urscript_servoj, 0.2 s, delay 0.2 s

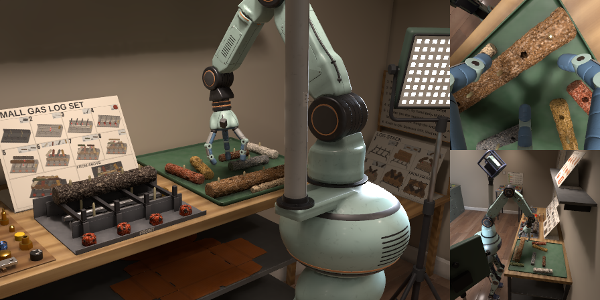R joints -6 24 118 2 47 -16, 360 49 112, -25 1 -97, 91 35 -23, 86, tips 0 -51 147, 44 25 146, -45 26 147. Torso joints 317. Base. Camera -848 1095 636, 73 -62 -30, -64 -77 3
servoj([-0.1116, 0.4227, 2.0669, 0.0362, 0.8216, -0.2726])
rq_move(101)
set_thumb([0.000, -0.051, 0.147])
set_index([0.044, 0.025, 0.146])
set_middle([-0.045, 0.026, 0.147])
set_torso([0.317])
set_base([0.000, 0.000, 0.0000])

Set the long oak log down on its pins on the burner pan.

servoj([0.0008, 0.4974, 2.0805, 0.0105, 0.7899, -0.0024])
set_index([0.044, 0.026, 0.147])
set_middle([-0.044, 0.026, 0.147])
